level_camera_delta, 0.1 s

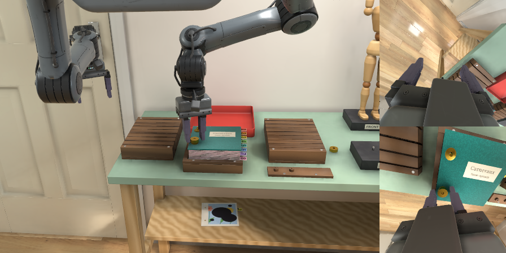R -5 503 1000, 0 100 0, 97 0 25, 35. L -352 452 1235, 0 100 0, 92 0 39, 94. Base. Camera 599, -2 43 90, 100 4 0

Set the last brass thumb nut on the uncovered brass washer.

R514483501500463500500 L500500500
